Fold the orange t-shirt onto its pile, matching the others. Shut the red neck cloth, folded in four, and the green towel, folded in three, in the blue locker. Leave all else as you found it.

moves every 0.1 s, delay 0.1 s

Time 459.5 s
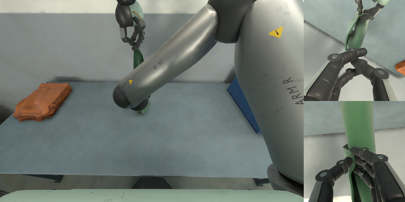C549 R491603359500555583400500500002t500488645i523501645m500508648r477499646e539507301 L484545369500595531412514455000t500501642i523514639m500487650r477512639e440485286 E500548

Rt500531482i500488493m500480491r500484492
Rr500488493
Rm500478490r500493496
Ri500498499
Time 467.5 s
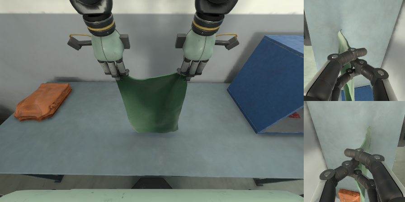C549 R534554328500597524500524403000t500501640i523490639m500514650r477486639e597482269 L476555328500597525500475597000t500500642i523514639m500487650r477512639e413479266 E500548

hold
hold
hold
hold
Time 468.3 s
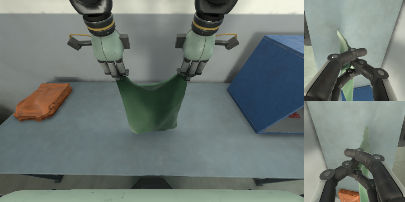C549 R534554328500597524500524403000t500501640i523490639m500514650r477486639e597482269 L476555328500597525500475597000t500500642i523514639m500487650r477512639e413479266 E500548

hold
hold
hold
hold
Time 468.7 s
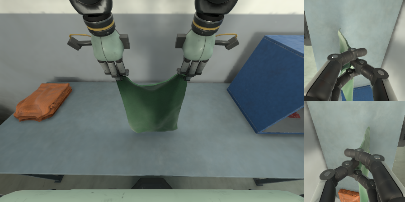C549 R534554328500597524500524403000t500501640i523490639m500514650r477486639e597482269 L476555328500597525500475597000t500500642i523514639m500487650r477512639e414479266 E500548

hold
hold
hold
hold
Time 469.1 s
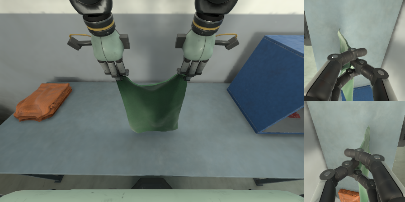C549 R534554328500597524500524403000t500501640i523490639m500514650r477486639e597482269 L476555328500597525500475597000t500500642i523514639m500487650r477512639e413479266 E500548

hold
hold
hold
hold
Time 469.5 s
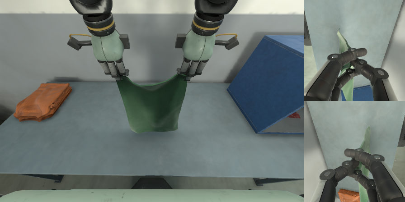C549 R534554328500597524500524403000t500501640i523490639m500514650r477486639e597482269 L476555328500597525500475597000t500500642i523514639m500487650r477512639e413479266 E500548

hold
hold
hold
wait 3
R501504500 L500503499
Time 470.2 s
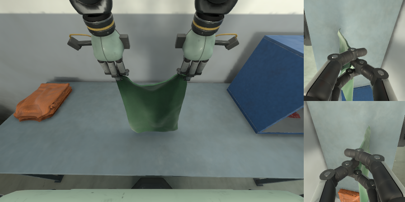C549 R534554328500597524500524403000t500501640i523490639m500514650r477486639e597482269 L476555328500597525500475597000t500500642i523514639m500487650r477512639e414479266 E500548

R502508501 L499508500
R503514503 L498514503
R503518505 L498518506e495512518
R504522509 L498521509e495514522
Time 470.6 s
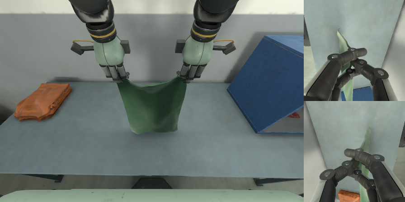C549 R535560330500597524500524403000t500501640i523490639m500514650r477486639e598484272 L475560330500597525500475597000t500500642i523514639m500487650r477512639e412482270 E500548

R504522512 L498522512499500500500e498512518
R504522515 L499521515e502509516
R504520517 L499519517e504509516
R504518518 L499518518e504509516
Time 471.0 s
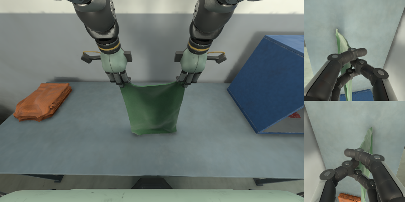C549 R537570337500597524500524403000t500501640i523490639m500514650r477486639e598488278 L474570337500597523500477597000t500500642i523514639m500487650r477512639e413486277 E500548

R502517520 L499518519e505509516
R501518520 L500518521501500499500e506509516
R500519520 L500519521
R500518520 L500518520501500500500
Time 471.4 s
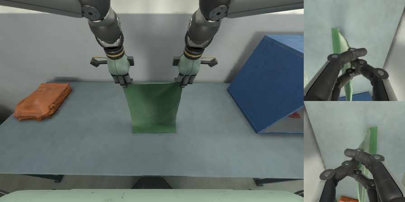C549 R537580347500597524500524403000t500501640i523490639m500514650r477486639e596492284 L474579347500597524500476597000t500500642i523514639m500487650r477512639e415490284 E500548

R500517520e492508515 L500517520
R500516520e491508514 L500516520501500500500
R500517521502500500500e491510515 L501517521
R500517521 L500517521502500500500
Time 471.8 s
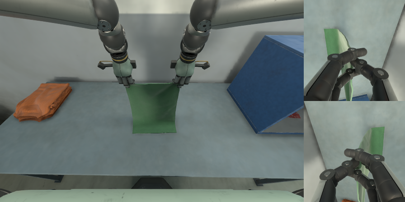C549 R537587357500597525500525403000t500501640i523490639m500514650r477486639e592496290 L474588357500597524500476597000t500500642i523514639m500487650r477512639e419495291 E500548

R500517521 L500517522
R500518521 L500517521
R500517521502500500500 L500517520
R500516521e495519517 L501517521502500499500e505520517
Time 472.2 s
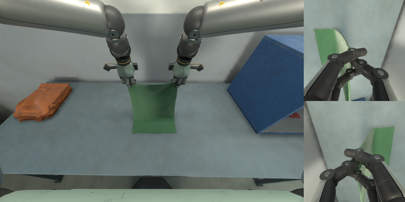C549 R537595367500596526500526404000t500501640i523490639m500514650r477486639e589501296 L474596367500597526500474597000t500500642i523514639m500487650r477512639e422500297 E500548

R500516520e496522517 L500516521e504522517
R501517521501500500500 L499516521502500500500e507519515
R500517521502500500500 L500517521
R500517521 L500517521
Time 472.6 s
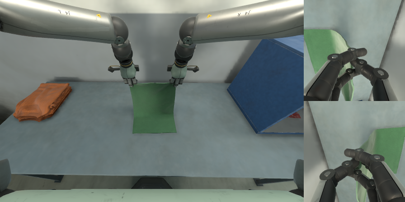C549 R537602375500596527500527404000t500501640i523490639m500514650r477486639e586509303 L474602375500596527500473596000t500500642i523514639m500487650r477512639e425508303 E500548

R500517521502500500500e493523515 L500516520502500500500e510520514
R501517520502500500500e493524515 L500517521e507524515
R501518520502500500500 L501518521502500500500
R499517521503500500500 L500518520502500500500
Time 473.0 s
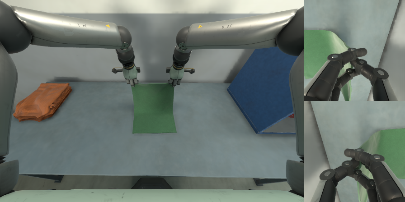C549 R537612386500596530500530404000t500501640i523490639m500514650r477486639e583517308 L474611386500596529500471596000t500500642i523514639m500487650r477512639e428516308 E500548

R500517520503500500500 L500517520503500500500
R500516520503500500500e490524511 L500516520504500500500e509525512
R500517519503500500500e490527511 L500517520e508527511
R501519519503500500500 L499520520503500500500
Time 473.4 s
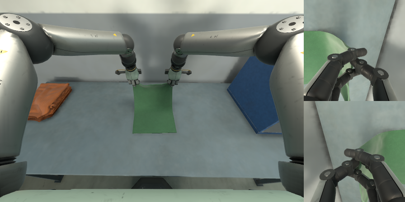C549 R537618394500595533500533405000t500501640i523490639m500514650r477486639e579526313 L474618394500595532500468595000t500500642i523514639m500487650r477512639e432526313 E500548

R500520519503500500500 L500520519503500500500
R500521516503500500500 L500520516504500500500
R500521514504500500500 L500520514504500500500
R500519511504500500500 L500520511504500500500
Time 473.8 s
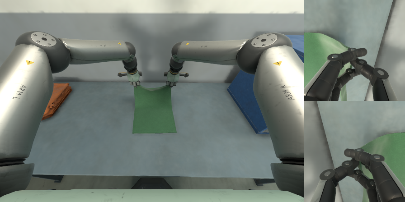C549 R537629403500593537500537407000t500501640i523490639m500514650r477486639e575534315 L474629403500593537500463593000t500500642i523514639m500487650r477512639e436533315 E500548

R500517508504500500500 L500517508504500500500
R500511504503500500500 L500511504
R500506501502500500500 L500506501502500499500
R500502500 L500502500
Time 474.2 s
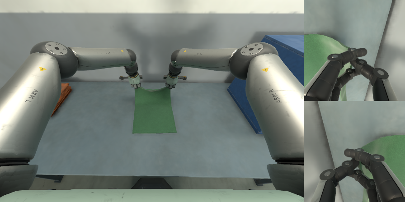C549 R537634405500592540500540408000t500501640i523490639m500514650r477486639e574539316 L474634405501592540500460592000t500500642i523514639m500487650r477512639e437538316 E500548

hold
hold
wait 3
R501499496501500500500 L499500495501500501500
R502500492502499500500 L498500492502500501500
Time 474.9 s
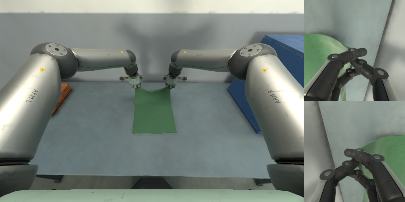C549 R537634405500591541500541409000t500501640i523490639m500514650r477486639e575539316 L474634405500591541500459591000t500500642i523514639m500487650r477512639e436538316 E500548

R504500489504499500500 L497500488504499500500
R504501486505499500500 L497500484505499500500
R504502483506499500500e522505496 L497501481506499500500e479504498
R503503481506499500500e523507496 L498503480506499500500
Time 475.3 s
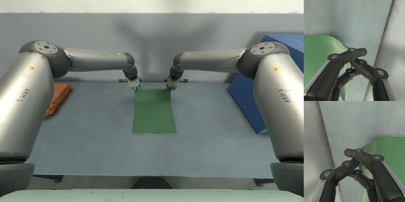C549 R539635400499588547502547412000t500501640i523490639m500514650r477486639e584538314 L473635399499588547499453588000t500500642i523514639m500487650r477512639e428537315 E500548

R502505481506500500500 L498506479505499500500
R501507481505500500500 L499507480505499500500
R501509481505500500500 L499509481505500500500
R501510482505500500500 L499511482505500500500
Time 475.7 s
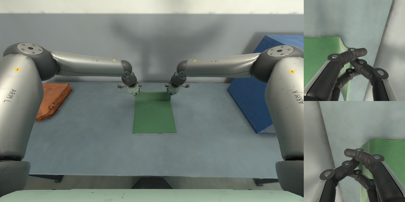C549 R539638392499584554502554416000t500501640i523490639m500514650r477486639e591539312 L472638391499584554498446584000t500499642i523514639m500487650r477512639e421538314 E500548

R501512482505500500500 L500512481505500500500
R501512483504499500500 L500512482505499500500
R501512483504499500500e509512498 L500512483504499500500
R501512483504500500500e511518497 L500512483504500501500e495513500
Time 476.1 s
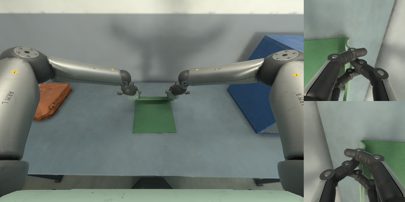C549 R540643385498580560502560420000t500501640i523490639m500514650r477486639e596542311 L473644384499580560498440580000t500499642i523514639m500487650r477512639e419541313 E500548

R501513482504500500500 L500512483504500501500e491520499
R501512483504500500500 L500512483504500500500e493517500
R500513483504500500500 L499513483504500500500
R500514483503500500500 L499514483504500500500
